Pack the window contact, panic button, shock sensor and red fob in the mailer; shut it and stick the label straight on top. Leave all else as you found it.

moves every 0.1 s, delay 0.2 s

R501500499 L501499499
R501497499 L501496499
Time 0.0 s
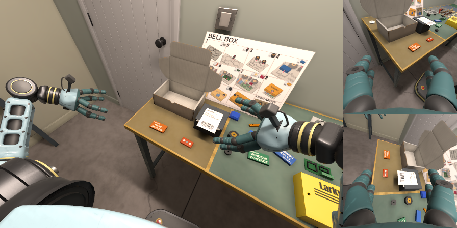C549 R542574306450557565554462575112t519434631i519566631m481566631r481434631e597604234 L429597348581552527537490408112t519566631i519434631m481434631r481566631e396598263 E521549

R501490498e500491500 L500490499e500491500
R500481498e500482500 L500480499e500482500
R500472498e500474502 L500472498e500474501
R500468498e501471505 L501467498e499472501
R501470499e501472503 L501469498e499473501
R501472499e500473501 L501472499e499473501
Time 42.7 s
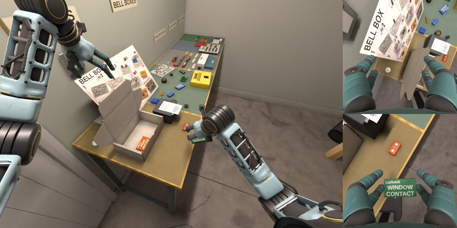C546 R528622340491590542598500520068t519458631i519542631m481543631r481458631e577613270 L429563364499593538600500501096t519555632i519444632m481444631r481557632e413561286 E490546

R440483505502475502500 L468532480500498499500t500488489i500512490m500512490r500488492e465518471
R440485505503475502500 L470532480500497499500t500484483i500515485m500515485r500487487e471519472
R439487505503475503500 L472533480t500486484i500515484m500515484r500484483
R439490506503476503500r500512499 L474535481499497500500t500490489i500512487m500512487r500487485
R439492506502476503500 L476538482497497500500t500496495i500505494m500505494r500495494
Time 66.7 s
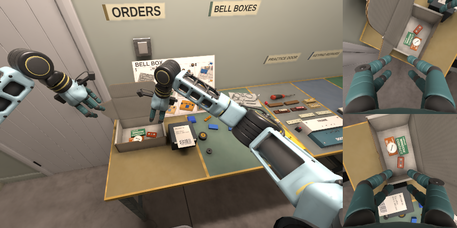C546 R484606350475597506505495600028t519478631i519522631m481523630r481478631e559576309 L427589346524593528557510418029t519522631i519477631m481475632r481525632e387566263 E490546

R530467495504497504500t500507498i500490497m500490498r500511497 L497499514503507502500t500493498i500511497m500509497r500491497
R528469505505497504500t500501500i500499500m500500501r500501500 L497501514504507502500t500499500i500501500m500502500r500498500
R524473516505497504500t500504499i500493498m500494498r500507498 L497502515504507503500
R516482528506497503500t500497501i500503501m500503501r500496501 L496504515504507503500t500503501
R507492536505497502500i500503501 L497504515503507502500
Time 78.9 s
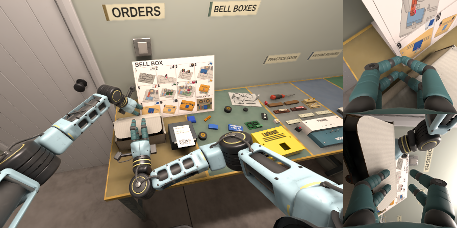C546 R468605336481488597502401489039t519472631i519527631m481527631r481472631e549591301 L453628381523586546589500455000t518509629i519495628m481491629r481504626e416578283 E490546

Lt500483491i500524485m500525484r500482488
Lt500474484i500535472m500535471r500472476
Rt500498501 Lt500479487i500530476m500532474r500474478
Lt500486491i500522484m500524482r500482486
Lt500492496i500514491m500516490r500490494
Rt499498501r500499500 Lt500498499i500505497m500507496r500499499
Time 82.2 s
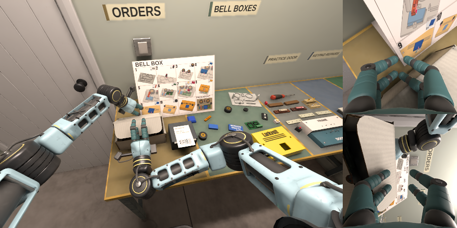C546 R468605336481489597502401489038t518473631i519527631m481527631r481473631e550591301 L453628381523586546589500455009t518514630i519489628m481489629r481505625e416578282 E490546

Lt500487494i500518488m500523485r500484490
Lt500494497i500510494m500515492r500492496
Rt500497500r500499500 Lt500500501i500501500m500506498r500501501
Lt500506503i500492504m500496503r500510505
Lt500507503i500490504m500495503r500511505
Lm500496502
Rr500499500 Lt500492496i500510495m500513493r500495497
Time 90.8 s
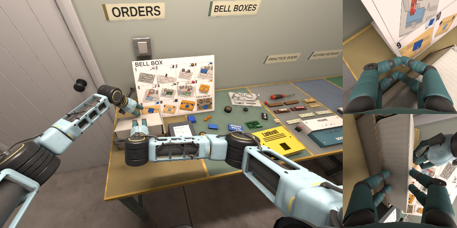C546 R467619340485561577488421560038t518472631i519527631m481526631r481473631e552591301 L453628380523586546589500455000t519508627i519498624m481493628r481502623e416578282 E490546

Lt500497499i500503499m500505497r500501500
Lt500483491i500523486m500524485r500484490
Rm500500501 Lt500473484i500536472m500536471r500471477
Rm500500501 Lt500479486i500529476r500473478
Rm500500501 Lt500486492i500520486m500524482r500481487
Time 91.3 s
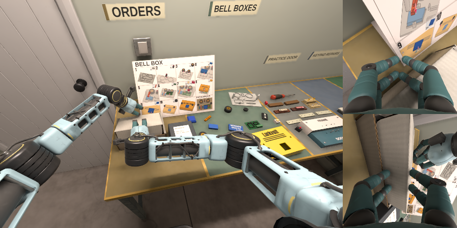C546 R467619340485561577488421560038t518473631i519527631m481526631r481473631e552591301 L453628380523586546589500455004t519512629i519492627m481491629r481505624e416578282 E490546

Rt501501501m500499500 Lt500492496i500512493m500517490r500490494
Ri500500499m500500499 Lt500498499i500503498m500508496r500498499
Lt500504502i500495503m500499501r500507504
Rt500501500 Lt500507503i500490504m500494503r500511505
Li500491504
Rm500499500 Lt500497499i500503499m500505497r500501500
Lt500483492i500523487m500524485r500484490
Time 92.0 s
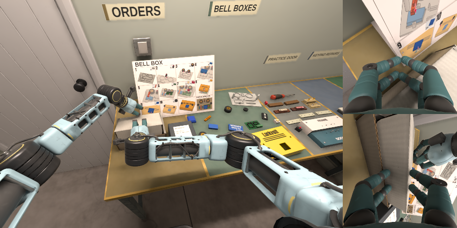C546 R467619340485562577488421560038t519473632i519527631m481528631r481473631e552591301 L453628380523586546589500455001t519511629i519494626m481491629r481504624e416578282 E490546

Lt500473483i500536472m500537470r500471477
R501501496497500499500i500499501 Lt500479486i500529477m500531474r500474479
R502504489492500498500t500501499i500500501e499499500 Lt500486492i500520486m500524483r500482488
R503512486488500498500e499501499 Lt500493496i500511493m500516490r500491495
R503521486487500497500t500500499i500498500m500497500 Lt500499499i500503498m500507496r500499500
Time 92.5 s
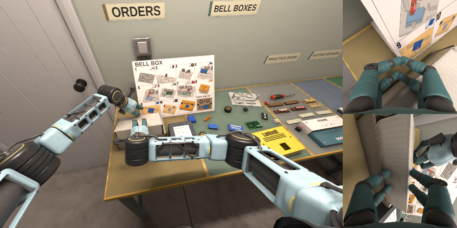C546 R467619340485562577488422561038t519473632i519528631m481528631r481473631e552591301 L453628380523586546589500455000t519507627i519498624m481494627r481502622e415578282 E490546

R503528490492500498500t500499500 Lt500505502i500494503m500498501r500508504
R502530494500500500500 Lt500507503i500490504m500494503r500511505
R501524496504500501500i500497499m500497499 Li500491504
Ri500496499m500497499 Lt500495499i500505498m500507497r500495498
R501505499m500497499 Lt500481491i500525485m500526484r500476486
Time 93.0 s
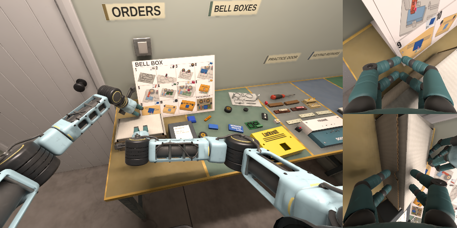C546 R468627335487572568486431571039t519474631i519529632m481528631r481473631e552593299 L453629380523586546589500455000t519511628i519495626m481492628r481506624e415579282 E490546

Lt500473483i500536472m500537470r500464473
Lt500480487i500528478m500530475r500471478
Lt500486492i500519486m500523483r500479486
Lt500493496i500511493m500515490r500487492
Lt500499499i500503498m500507496r500496498
Ri500496499m500497500 Lt500505502i500494503m500498501r500505502
Lt500507503i500490504m500494503r500509504
Li500491504
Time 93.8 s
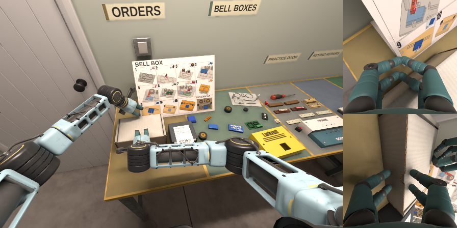C546 R468631335486570571486428568038t519473631i519528631m481527631r481473631e552595298 L453629380523586546589500455000t519508627i519497625m481494627r481504624e415579282 E490546

Lt500494498i500507497m500509496r500492497
Ri500497500 Lt500480490i500526484m500527482r500474484
Lt500473483i500535472m500536470r500464472
Rm500498500 Lt500481488i500527479m500530476r500471478
Lt500487492i500519487m500522484r500479485
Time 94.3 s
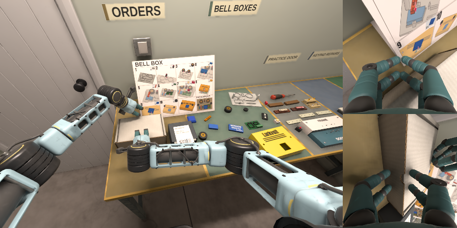C546 R468631335486570571486428568037t519473631i519527631m481527631r481473631e552595298 L453629380523586546589500455000t519508627i519497625m481495627r481506626e415579282 E490546

Lt500493496i500510494m500514491r500487492
Lt500499500i500502499m500505497r500496498
Lt500505503i500492504m500496502r500505503
Lt500507503i500490504m500494503r500508503
R504494495m500499499 L499493500r500507503
R509486489501500500500t500502501i500498500m500498500r500501501 L496485503t500498499i500503499m500504498r500497499
R523480480505500501500t500505500i500499500m500499500r500504500 L490476499498499502500t500497499i500503499m500504498r500497499
R537479472510500502500i500501500m500501500e533499500 L485472490495497506500t500504501i500494502m500494501r500506502
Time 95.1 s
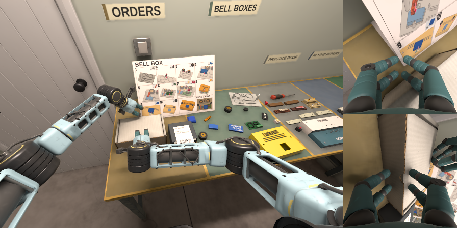C546 R469631334486570570486428568036t519473631i519525631m481526631r481473631e553595298 L453628380523586546589500455009t519514630i519489628m481489630r481511628e415578282 E490546

R550484467515501503500t500506500i500502500m500501500r500505500e545500497 L481473480492495510500t500514502i500483503m500482503r500517503
R558490467518501503500r500504500e550500493 L478478471490493512500t500514502i500482503m500481503r500518503
R562499472519501503500t500501500i500499500m500499500r500502500e555499489 L477484467489492513500m500487502r500512502
R564507478519501503500t500509497i500484496m500484496r500513496e558497484 L477490465488492513500t500503500i500494501
R564513484518501504500t500501500i500495500m500495500r500502500e558493481 L480494469489494512500i500498501m500498500
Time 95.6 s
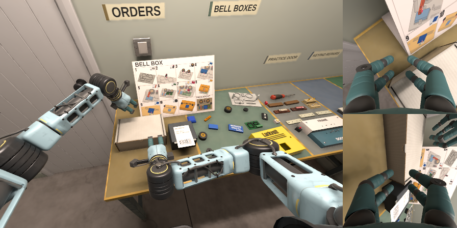C546 R484624324484558580489418557030t519480631i519526631m481526631r481478631e567595298 L446619376513591540591505459026t519523631i519480630m481480631r481521630e411573282 E490546

R564516489517501504500i500496500m500496500e557489478 L484497475491495509500
R556514496512500502500e549485480 L490499483494497506500m500501500r500499500
R544508503i500500501e540481485 L495499491t500499500i500501500
R528502506m500500501
Lm500501500
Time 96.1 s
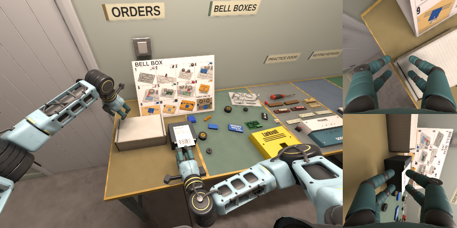C546 R512628319481534592494406534022t519482631i519519631m481519630r481482631e591591290 L437616363496596528593514466035t519526631i519474631m481474631r481526631e405570280 E490546

Li500501500
hold
hold
hold
hold
R500500499
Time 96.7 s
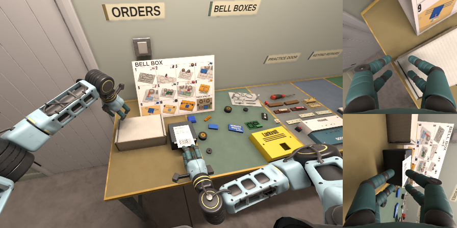C546 R518629320482534592493406533021t519482631i519519631m481519631r481481631e598587288 L437616363495596527593514466033t519525631i519475631m481475631r481525631e405570280 E490546

R499501500 L499499499
hold
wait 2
R499499505499500500500t500503500i500498500m500497500r500501500
R498498511t500505500i500495500m500494500r500504500
R497498515499501500500t500506500i500495500
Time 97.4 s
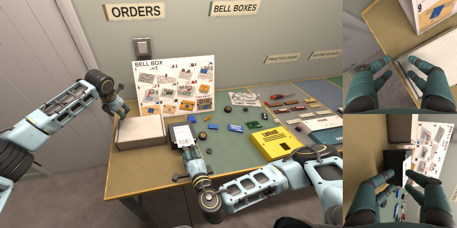C546 R517629320482534592493406533021t519482631i519519631m481519631r481481631e598587288 L437616363495596527593514466033t519525631i519475631m481475631r481525631e405570280 E490546

R498499514t500506500i500495500m500494500r500504500
R498499509t500506500i500495500m500494500r500504500
R499499504t500506500i500495500m500494500r500504501
Rt500506500i500495500m500494500r500504501
Rt500505500i500495500m500494500r500505500
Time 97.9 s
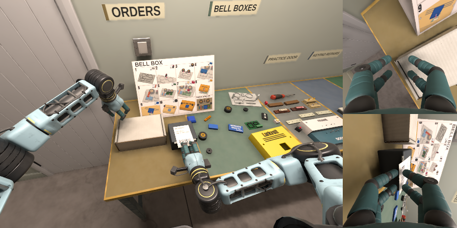C546 R516629326483535592494406534006t519490631i519512631m481511631r481486631e597586289 L437616363495596527593514466033t519525631i519475631m481475631r481525631e405570280 E490546

Ri500495500r500506500
R500499499t500501500i500500499m500499500r500506500
R500495498503500501500t500503499i500498499m500497499r500503500
R500488498507500502500t500507496i500491496m500490495r500507496
R498477496512500502500t500512494i500483492m500482491r500513493
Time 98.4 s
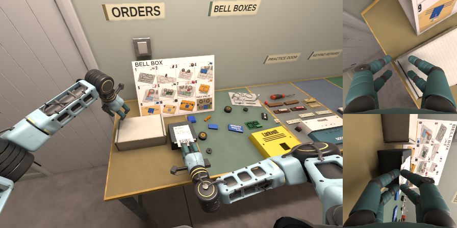C546 R516628326483535592494406534000t519494632i519509632m481507632r481492632e597586289 L437616363495596527593514466033t519525631i519475631m481475631r481525631e405570280 E490546

R494466495516500503500t500514493i500479489m500478488r500517490e494501505
R484459496517500503500m500480489e484503511
R472459502514500503500e474505516
R459471509507500501500t500512494e462509520
R449483516500500500500e453511520
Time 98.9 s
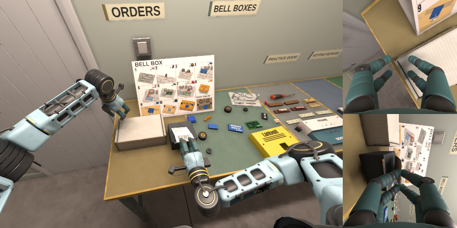C546 R513616325482516597497401516000t519497631i519508631m481505631r481494631e595587290 L437616363495596527593514466033t519525631i519475631m481475631r481525631e405570280 E490546

R443493519495500499500e448511519
R442495520493500499500e447508516 L500499498
R442497520492500499500e446505513
R442497520492500499500e447503509
R443498520492500499500e447500506
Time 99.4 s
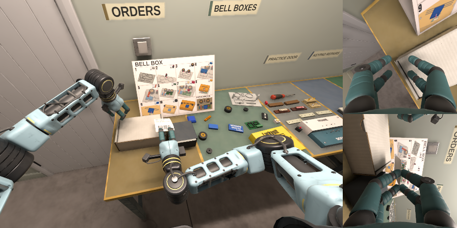C546 R493610332482516597497401516000t519497631i519508631m481505631r481494630e576591298 L437616363495596527593514466033t519525631i519475631m481475631r481525631e406570280 E490546

R445498519492500499500e450498504
R454498516494499499500
R466498512495499499500
R481498506 L501499499
R492499502
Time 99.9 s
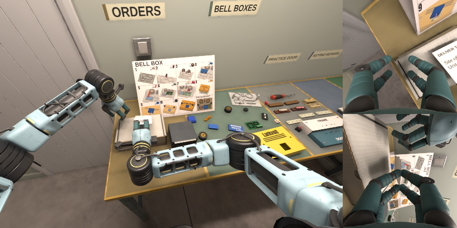C546 R468610341484528595495404527000t519497631i519508631m481505631r481494630e554592301 L437616363495596527593514466033t519525631i519475631m481475631r481525631e406570280 E490546

hold
hold
hold
hold
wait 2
R502499499
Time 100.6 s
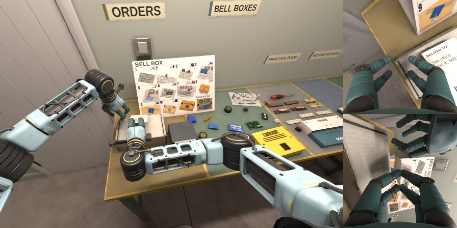C546 R464609342483530594495405529000t519497631i519508631m481505631r481494630e549591301 L437616363495596527593514466033t519525631i519475631m481475631r481525631e406570280 E490546

hold
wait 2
R502508499498500500500 L508499499498500500500
R502517498496500500500 L517500500495500499500
R503522497491500499500 L530500501492500499500
R503522496487500498500 L540501502489500498500
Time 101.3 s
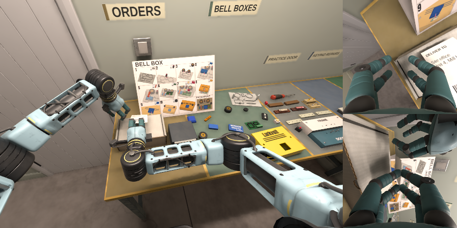C546 R465610342483530594495405530000t519497631i519508631m481505631r481494630e550591301 L437616363495596526593514466033t519525631i519475631m481475631r481525631e406570280 E490546

R502519496483500497500 L548502503487501498500
R502516496481500497500e499499501 L549503503487501498500
R501511497480500497500t500511495i500479489r500517490 L540510501489501499500
R500507497481499497500 L528517499493501499500
R500504498487499498500 L515519498496500499500
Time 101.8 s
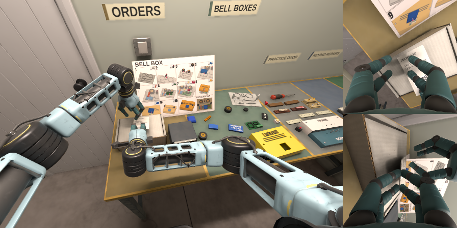C546 R465620341485551585491414550000t519497631i519508631m481505631r481494630e550594299 L455617364498600508593505463033t519525631i519475631m481475631r481525631e423567288 E490546

R499501498 L506517498
L501514499
L500512499
L500507499
hold
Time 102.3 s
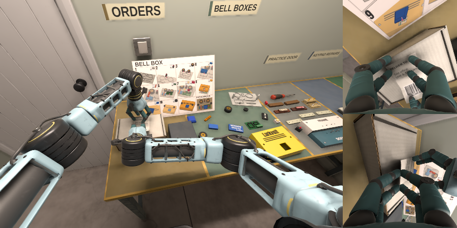C546 R465622340486563577489422562000t519496631i519507631m481505631r481493630e549593299 L461625364499600503593502463033t519525631i519475631m481475631r481525631e434568290 E490546

L500505499r500500501
hold
Lm500501500
hold
R501499500497500499500t500506497i500490495m500490495r500509496
